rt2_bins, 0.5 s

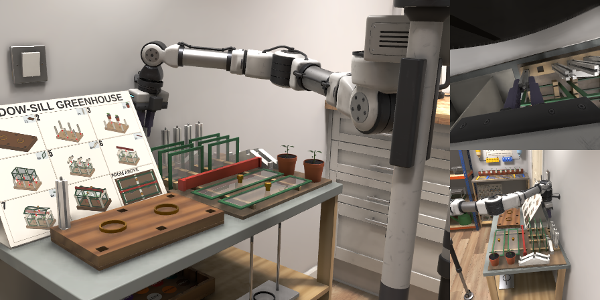R 912 74 140, 18 8 -98, -1 -100 -8, 17. Base. Camera -202 957 446, 65 -72 -25, -74 -67 1

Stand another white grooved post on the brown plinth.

0 95 127 201 128 128 128 255 128 128 128
